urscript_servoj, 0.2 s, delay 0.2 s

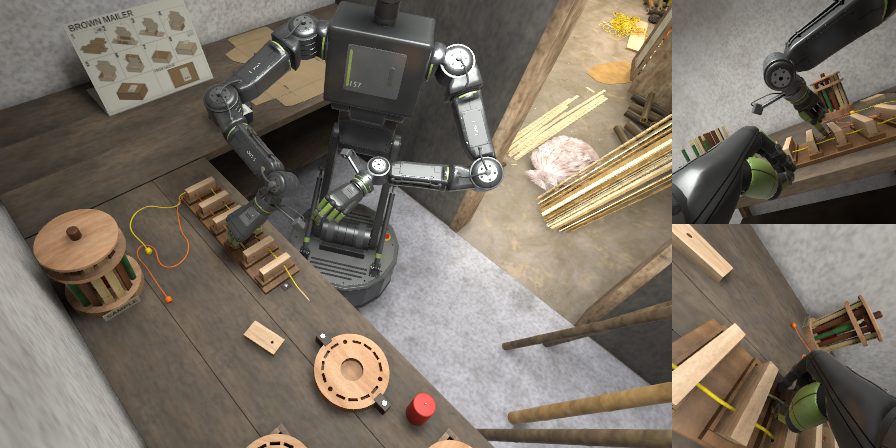R joints 71 32 -87 83 37 -95 84, 561 -245 49, -17 -23 -96, 81 -58 0, 6, tips 15 32 124, 16 62 125, 6 44 74, -10 40 66, -22 39 59. L joints 53 30 -93 115 156 52 -79, 448 -64 78, 41 -49 -77, -76 28 -58, 0, tips 16 -41 124, 24 -50 125, 6 -50 125, -10 -41 60, -22 -40 55. Torso joints 457. Base. Camera 1202 59 1001, -63 -6 -77, -20 97 9
servoj([1.2472, 0.5506, -1.5193, 1.4542, 0.6528, -1.6637, 1.4626]) # right
rq_move(239) # right
set_thumb([0.015, 0.032, 0.124]) # right
set_index([0.016, 0.062, 0.125]) # right
set_middle([0.006, 0.044, 0.074]) # right
set_ring([-0.010, 0.040, 0.066]) # right
set_little([-0.022, 0.039, 0.059]) # right
servoj([0.9189, 0.5294, -1.6265, 2.0026, 2.7265, 0.9004, -1.3861]) # left
rq_move(255) # left
set_thumb([0.016, -0.041, 0.124]) # left
set_index([0.024, -0.050, 0.125]) # left
set_middle([0.006, -0.050, 0.125]) # left
set_ring([-0.010, -0.041, 0.060]) # left
set_little([-0.022, -0.040, 0.055]) # left
set_torso([0.457])
set_base([0.000, 0.000, 0.0000])

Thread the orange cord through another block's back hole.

servoj([1.2240, 0.5330, -1.5291, 1.4208, 0.6342, -1.6437, 1.4643]) # right
rq_move(238) # right
set_index([0.015, 0.062, 0.125]) # right
set_middle([0.006, 0.043, 0.074]) # right
set_ring([-0.010, 0.040, 0.067]) # right
set_little([-0.021, 0.039, 0.059]) # right
set_thumb([0.016, -0.043, 0.122]) # left
set_index([0.023, -0.049, 0.125]) # left
set_middle([0.006, -0.049, 0.124]) # left
set_little([-0.021, -0.040, 0.055]) # left
set_base([0.000, 0.000, 0.0001])
